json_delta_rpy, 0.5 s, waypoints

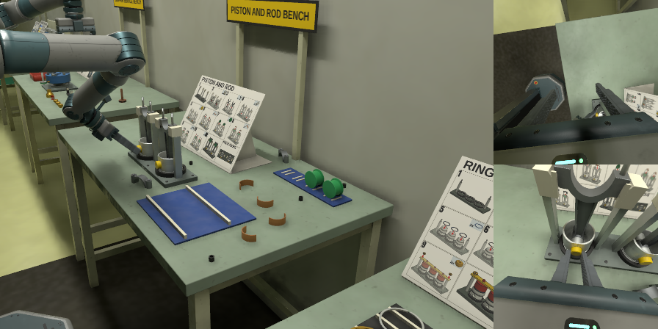R 586 92 53, 70 1 -71, 1 -100 0, 25. L 500 379 329, 0 0 -100, 100 3 0, 100. Base. Camera 118 -1363 604, 51 77 -38, 84 -55 1

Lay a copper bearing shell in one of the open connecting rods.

{"right": {"position": {"x": -9.1, "y": 0.7, "z": 12.6}, "rotation": {"roll": -0.1, "pitch": -0.1, "yaw": -0.1}, "grip": 0.51}, "left": {"position": {"x": 1.5, "y": 0.4, "z": -0.6}}, "base": {"forward": 0.4, "left": 0.1, "turn_left": 0.0}}
